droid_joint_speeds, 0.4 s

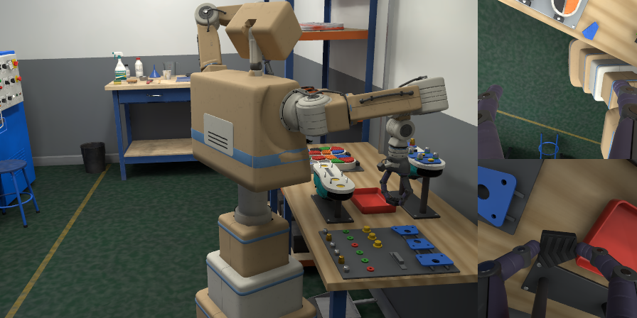R joints 103 34 -113 105 -72 5 71, 384 -257 74, 0 0 -100, 1 100 0, 40, tips 0 -28 146, 0 29 146. L joints -4 147 30 108 -83 59 -139, 286 372 385, 0 0 -100, 0 -100 0, 126, tips 0 75 146, 0 -74 147. Torso joints 486. Base. Camera -728 -1193 649, 47 83 -30, 86 -50 -2

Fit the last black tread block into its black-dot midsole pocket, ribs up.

[0.05, -0.62, -0.02, -0.26, 0.11, 0.16, 0.38, 0.80, 0.000, 0.000, 0.000, 0.000, 0.000, 0.000, 0.00, 0.00, 0.00, 0.00, 0.00, 0.00, 0.00, 0.00, 0.000, 0.000, 0.000, 0.000, 0.000, 0.000, 0.000, 0.000, 0.000, 0.000]
